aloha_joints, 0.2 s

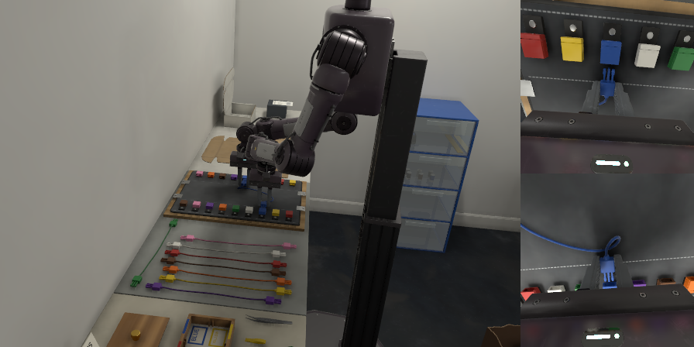R joints -8 1 -2 87 -1 -79 87, 401 -215 35, 0 0 -100, 99 11 0, 21. L joints 16 3 -62 72 -50 -71 25, 293 -77 36, 0 0 -100, 99 10 0, 21. Torso joints 934. Base. Camera 28 1435 852, 17 -89 -42, -98 -21 6
[0.274, 0.045, -1.078, 1.264, -0.879, -1.231, 0.445, 0.19, -0.136, 0.009, -0.036, 1.512, -0.013, -1.375, 1.514, 0.19, 0.934, 0.000, 0.000, 0.000]

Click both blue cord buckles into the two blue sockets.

[0.269, 0.054, -1.076, 1.277, -0.885, -1.242, 0.449, 0.00, -0.134, 0.011, -0.029, 1.511, -0.014, -1.377, 1.510, 0.00, 0.934, 0.000, 0.000, 0.000]
